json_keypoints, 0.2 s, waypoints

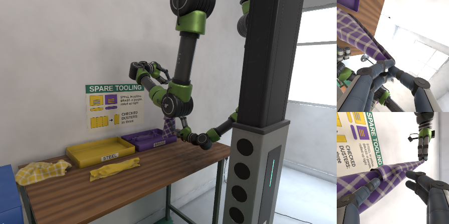R 417 -39 1057, 76 10 64, -64 -9 77, 52, tips 0 -35 145, 12 34 146, -12 33 146. L 462 -27 1287, -8 -88 -46, 31 -46 83, 0, tips 0 -1 141, 12 -6 147, -12 0 145. Base. Camera -430 777 1344, 73 -66 -21, -66 -75 4
{"right": {"points": [325.5, -51.5, 979.6, 439.5, -35.7, 1029.0, 393.8, -42.2, 1084.1], "thumb": [0.0, -35.2, 145.4], "index": [11.5, 34.1, 146.3], "middle": [-11.5, 33.5, 146.5]}, "left": {"points": [471.6, 79.3, 1342.5, 465.2, -31.2, 1295.0, 459.0, -21.9, 1278.4], "thumb": [0.0, -0.8, 141.3], "index": [11.5, -5.7, 147.3], "middle": [-11.5, -0.1, 144.6]}, "base": [0.0, 0.0, 0.000]}

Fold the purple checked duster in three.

{"right": {"points": [329.0, -50.7, 979.2, 443.2, -35.0, 1028.3, 397.3, -41.4, 1083.8], "thumb": [0.0, -35.5, 145.6], "index": [11.5, 34.4, 146.3], "middle": [-11.5, 33.8, 146.5]}, "left": {"points": [471.5, 79.3, 1342.5, 465.2, -31.2, 1295.0, 459.0, -21.9, 1278.4], "thumb": [0.0, -17.7, 130.9], "index": [11.5, 14.6, 136.0], "middle": [-11.5, 15.3, 135.9]}, "base": [0.0, -0.1, 0.000]}
